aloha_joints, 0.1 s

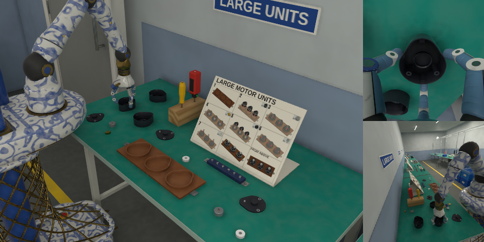R joints -11 44 -4 112 8 24 -78, 478 54 34, -1 0 -100, 20 98 0, 83, tips 0 -49 147, 41 24 147, -43 26 147. Torso joints 589. Base. Camera -415 -1290 871, 59 62 -51, 73 -69 1
[-0.192, 0.767, -0.078, 1.963, 0.140, 0.422, -1.361, 0.58, 0.000, -0.049, 0.147, 0.041, 0.024, 0.147, -0.043, 0.026, 0.147, 0.589, 0.000, 0.000, 0.000]

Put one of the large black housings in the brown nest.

[-0.192, 0.767, -0.078, 1.963, 0.140, 0.422, -1.361, 0.33, 0.000, -0.036, 0.144, 0.017, 0.010, 0.140, -0.018, 0.011, 0.140, 0.589, 0.000, 0.000, 0.000]
